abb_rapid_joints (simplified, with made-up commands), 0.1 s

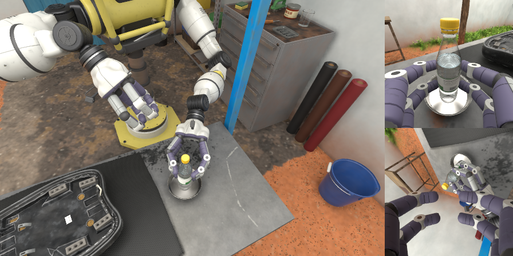R joints 92 69 -73 127 -109 67 86, 738 -361 341, 68 25 -69, -70 48 -52, 44, tips 29 -35 211, 29 35 211, -29 34 210, -29 -34 211. L joints 56 3 -67 78 -155 30 -64, 874 -319 104, 59 -75 -31, -79 -62 0, 49, tips 29 37 234, 29 -37 233, -29 -38 234, -29 38 234. Torso joints 407. Camera 1187 -604 868, -47 47 -75, 67 74 4
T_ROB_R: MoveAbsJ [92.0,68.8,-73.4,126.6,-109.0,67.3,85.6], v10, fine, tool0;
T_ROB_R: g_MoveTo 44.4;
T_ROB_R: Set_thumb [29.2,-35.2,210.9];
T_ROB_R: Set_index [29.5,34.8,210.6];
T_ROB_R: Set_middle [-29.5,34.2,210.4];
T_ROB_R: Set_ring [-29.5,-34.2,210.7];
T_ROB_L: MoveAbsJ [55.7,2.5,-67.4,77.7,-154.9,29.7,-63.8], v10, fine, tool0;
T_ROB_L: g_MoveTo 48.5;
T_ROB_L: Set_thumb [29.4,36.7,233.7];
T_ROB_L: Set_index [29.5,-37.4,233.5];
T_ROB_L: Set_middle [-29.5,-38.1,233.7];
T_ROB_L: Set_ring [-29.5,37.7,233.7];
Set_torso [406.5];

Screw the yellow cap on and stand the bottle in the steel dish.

T_ROB_R: g_MoveTo 44.5;
T_ROB_R: Set_index [29.5,34.5,210.9];
T_ROB_R: Set_middle [-29.5,33.6,210.5];
T_ROB_R: Set_ring [-29.5,-34.5,210.8];
T_ROB_L: MoveAbsJ [55.8,2.5,-67.4,77.8,-154.8,30.0,-63.8], v40, fine, tool0;
T_ROB_L: g_MoveTo 33.9;
T_ROB_L: Set_thumb [29.5,25.9,230.6];
T_ROB_L: Set_index [29.5,-22.2,229.0];
T_ROB_L: Set_middle [-29.5,-20.6,228.4];
T_ROB_L: Set_ring [-29.5,20.2,228.8];
